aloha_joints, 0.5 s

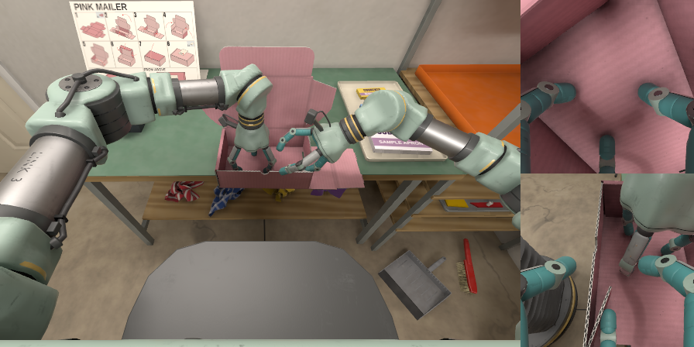R joints 65 46 -69 105 -91 67 -124, 473 -70 88, -3 77 -64, 88 -29 -39, 70, tips 0 -43 146, 37 21 147, -37 23 146. L joints 87 12 -98 81 -121 97 37, 531 20 17, -1 0 -100, 100 -4 -1, 69, tips 0 42 146, 37 -22 146, -37 -21 146. Torso joints 257. Base. Head 0 52. Camera 99 -1 526, 61 0 -79, 0 -100 0
[1.516, 0.217, -1.704, 1.412, -2.115, 1.701, 0.638, 0.49, 0.000, 0.042, 0.146, 0.037, -0.022, 0.146, -0.037, -0.021, 0.146, 1.132, 0.806, -1.203, 1.831, -1.587, 1.177, -2.164, 0.49, 0.000, -0.043, 0.146, 0.037, 0.021, 0.147, -0.037, 0.023, 0.146, 0.257, 0.000, 0.000, 0.000, 0.000, 0.908]

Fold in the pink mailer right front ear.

[1.499, 0.216, -1.710, 1.413, -2.130, 1.685, 0.649, 0.53, 0.000, 0.043, 0.147, 0.037, -0.020, 0.148, -0.046, -0.023, 0.148, 1.137, 0.798, -1.207, 1.825, -1.579, 1.193, -2.188, 0.48, 0.000, -0.042, 0.146, 0.037, 0.021, 0.147, -0.035, 0.020, 0.146, 0.257, 0.000, 0.000, 0.000, 0.000, 0.908]
